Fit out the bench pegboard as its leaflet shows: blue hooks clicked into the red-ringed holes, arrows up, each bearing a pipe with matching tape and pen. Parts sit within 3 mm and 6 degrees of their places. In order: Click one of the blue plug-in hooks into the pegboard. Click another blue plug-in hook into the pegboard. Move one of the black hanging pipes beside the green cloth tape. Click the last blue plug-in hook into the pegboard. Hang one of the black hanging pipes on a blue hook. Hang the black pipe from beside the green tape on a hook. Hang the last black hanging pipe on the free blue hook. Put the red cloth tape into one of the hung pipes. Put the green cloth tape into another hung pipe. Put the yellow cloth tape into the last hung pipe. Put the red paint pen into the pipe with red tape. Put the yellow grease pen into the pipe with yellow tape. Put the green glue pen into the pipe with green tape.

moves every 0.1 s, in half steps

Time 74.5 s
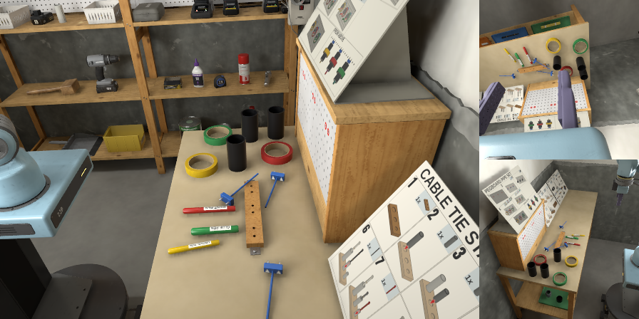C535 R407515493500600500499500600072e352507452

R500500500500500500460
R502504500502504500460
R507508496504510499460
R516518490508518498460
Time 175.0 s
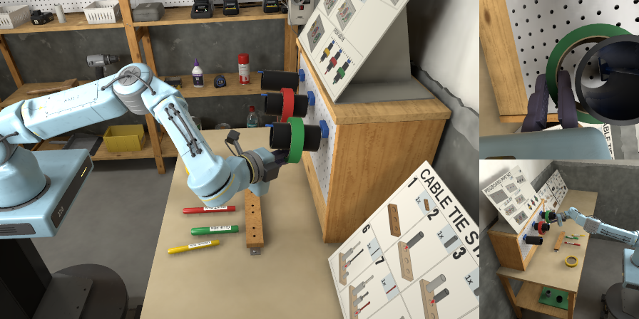C535 R522610417579512560515401499012e436582449

hold
hold
hold
R500500500
R500498500
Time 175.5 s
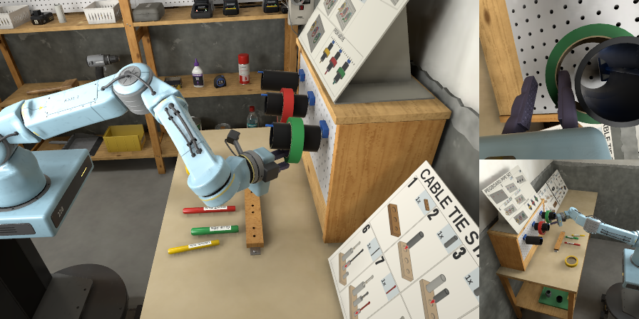C535 R522610417579512560515401499027e436582449

hold
R500498500
hold
hold
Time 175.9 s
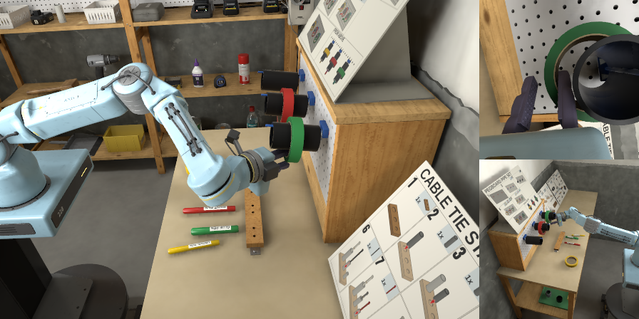C535 R522610417579512560515401499027e436582449

hold
hold
R488498490
R473496479
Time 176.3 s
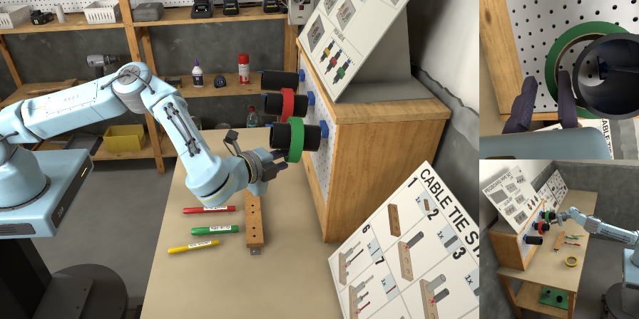C535 R521609416579512560515401499027e435581448

R454494467
R440498470501500506500
R427508494508500525500
R420522526514498544500
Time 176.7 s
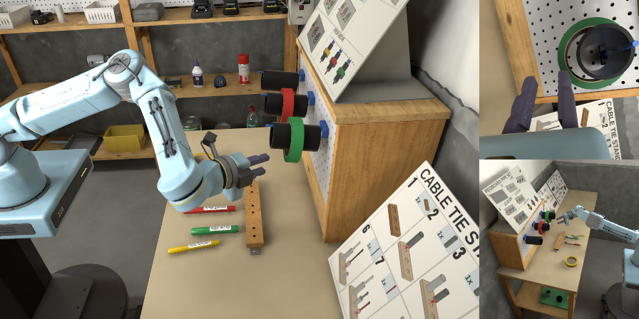C535 R507610412577519561527404495027e433573447

R419530551518500551500
R419534561516502552500
R423536568513502550500
R423538570511504549500
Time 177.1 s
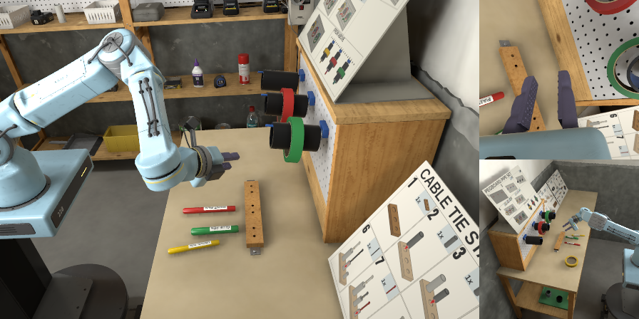C535 R490618426568539563560422484027e428565460

R426540574510508547500e473492582
R429538575510510545500e471498582
R431540575508510545500
R431542575506510546500
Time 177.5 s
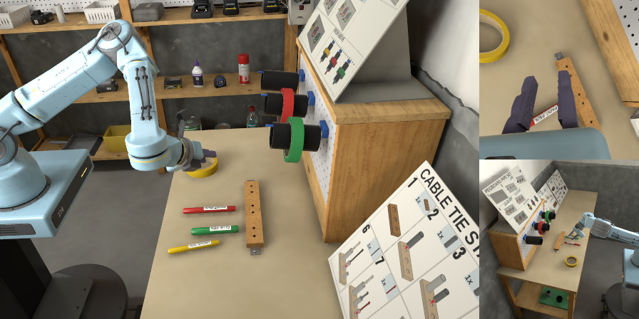C535 R475626441556555561580447474027e422564477

R433544576506512544500
R435544578504516544500
R439544577501516543500
R445544574501516541500e455518575
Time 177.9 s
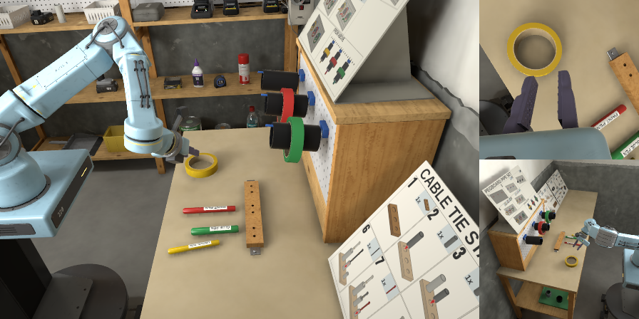C535 R461636458543570557590475463027e413565494

R462532549500512529500e469516552
R481516525501506514500e484510528
R486514520501506512500e488508519
R484522528500508516500
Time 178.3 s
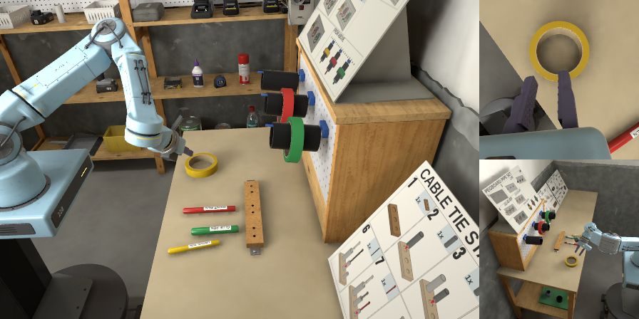C535 R456640465537575555590488457027e408568503

R482534541499510523500
R485540544497512525500
R490526531498510519500
hold
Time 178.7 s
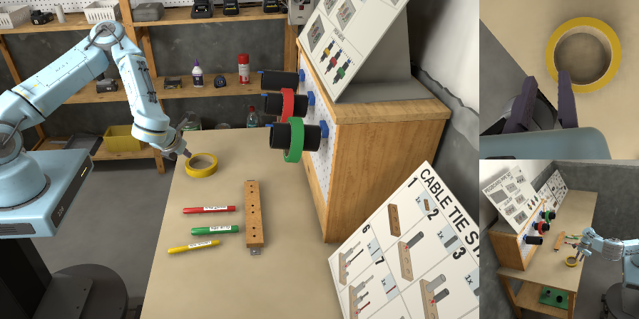C535 R453646472529581552587501451027e404571510

R500500498
hold
R500504502
R504516509
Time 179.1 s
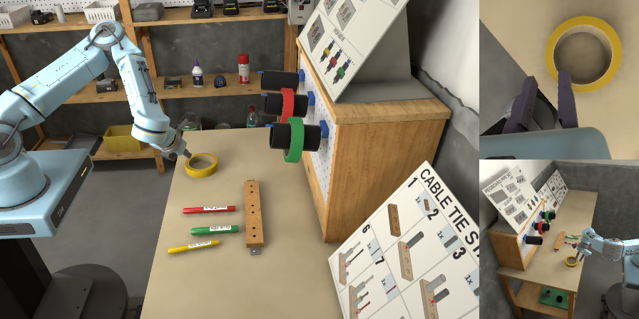C535 R453647472529580552587501451027e404571510

R508528517
R511532520
R510530518
R507526515
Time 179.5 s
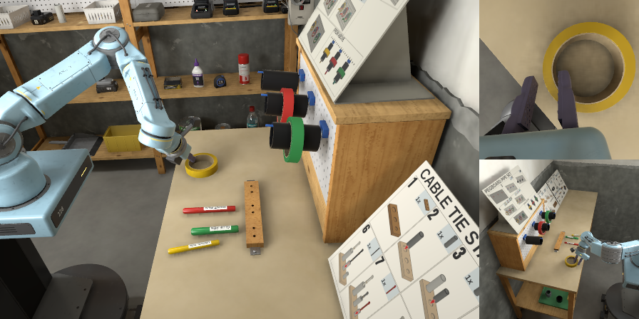C535 R455654476529581552587501451027e404575511

R507518511
R504510507
R501506506
R499504504
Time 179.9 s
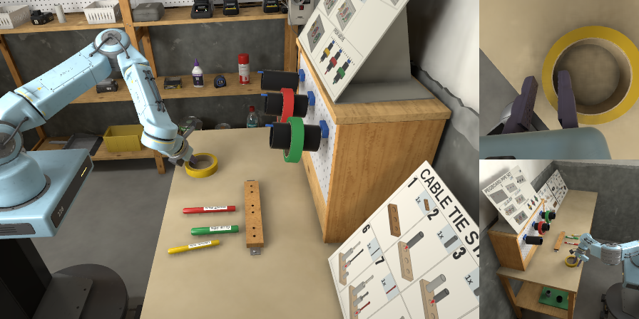C535 R456656478529580552587501451027e404577512

R497502503500500500473
R496500501
R497498503
hold
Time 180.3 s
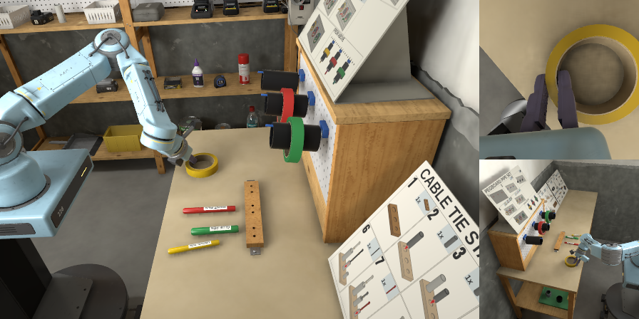C535 R455656478529581552587501451013e404577513

R498500500
hold
hold
R500488500e495496503
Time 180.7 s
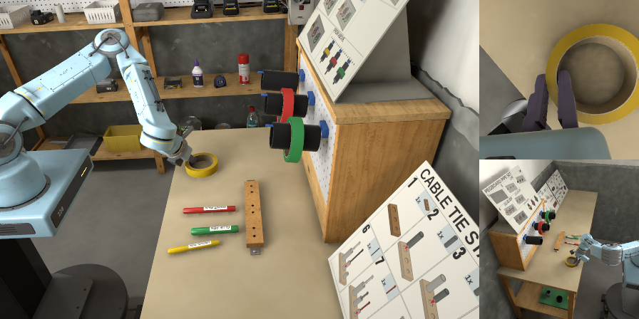C535 R455656478529581552587501451012e403577513

R500474500e492486500
R504458501501498496500e488476501
R511444504502494489500
R520438508500486473500
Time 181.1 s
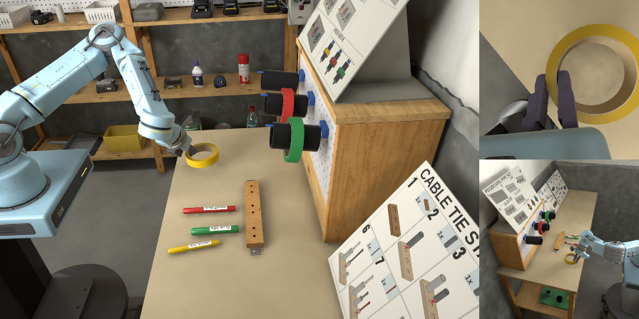C535 R457646479532578553589496454012e401573513

R532438513501478457500
R546432521500476445500
R555428525497476439500
R561426525494476436500e490498508
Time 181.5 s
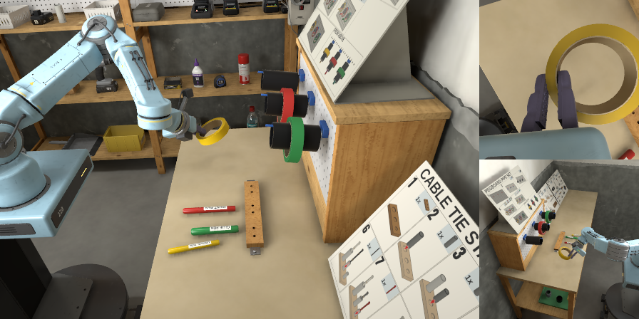C535 R467631483551562560586458470012e398568513

R563428527492480436500
R567432526490484437500
R567436526488486437500
R571440525486490438500
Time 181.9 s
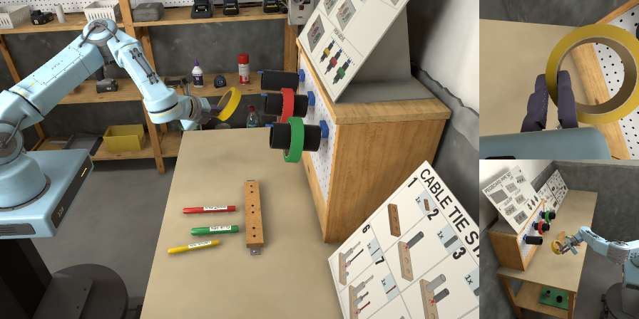C535 R482617489568539563559421485012e397570515

R571444523485494440500
R549464516491496459500
R526484507495498479500
R521486503496500482500
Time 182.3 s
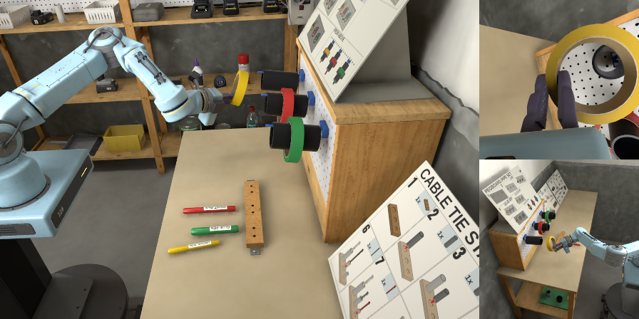C535 R491610491575524562536407492012e399576516

R530484508493502477500
R547482508489502470500
R553484509488502466500
R536492506493502477500
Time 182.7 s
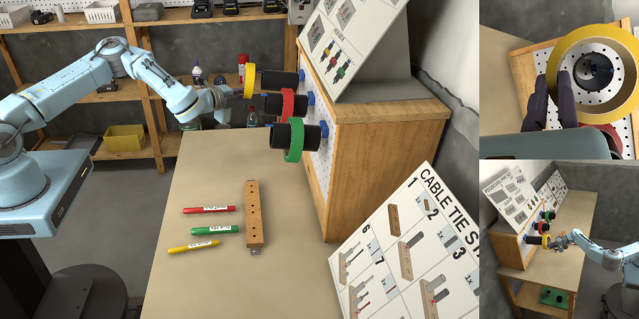C535 R501606493579512560515401499012e402584517

R513498501
hold
hold
R512504499
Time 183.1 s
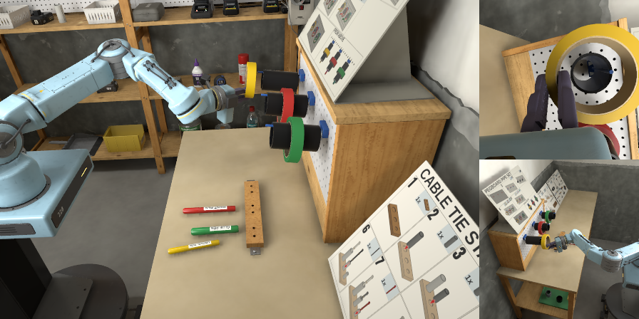C535 R501606493580511560514401499012e402585517

R524508497500498502500
R538510498
R545508500
R549508501
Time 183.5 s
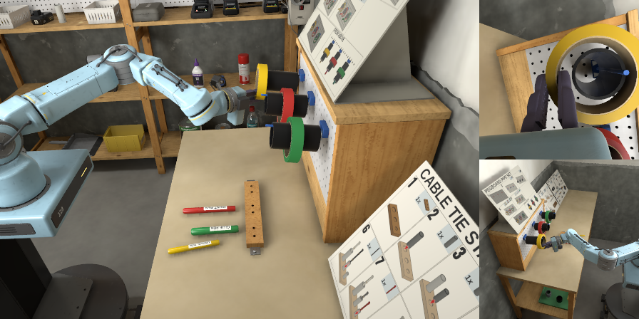C535 R510608493579511560515401499012e407589513

R549508499
R547506500
R543506501
R531504499
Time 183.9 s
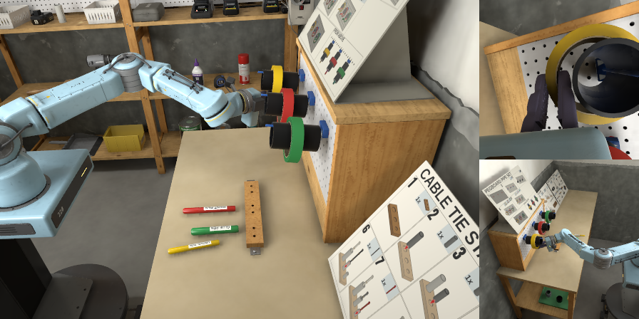C535 R520609493579511560515401499012e413593508

R516502498
R506502501
R504504501
R502504500
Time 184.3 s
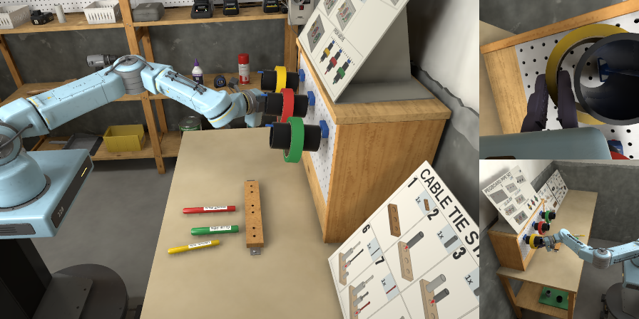C535 R522610493579511560515401499012e414595507

R500504500500500500515
hold
hold
hold
